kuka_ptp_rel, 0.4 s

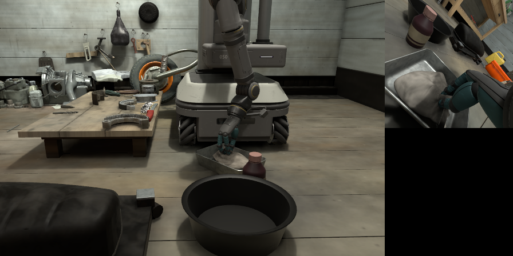R joints 17 84 16 112 39 -59 -4, 366 -46 49, 0 0 -100, 64 -76 0, 6, tips 13 24 105, 18 41 105, 3 44 106. Torso joints 15. Camera 1254 -193 406, -95 3 -30, 3 100 0

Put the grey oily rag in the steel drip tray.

GRIP(53.8)
SET_thumb({thumb_x -5.1, thumb_y -61.3, thumb_z 21.2})
SET_index({index_x 3.2, index_y 57.0, index_z 14.8})
SET_middle({middle_x -0.4, middle_y 40.7, middle_z 6.7})
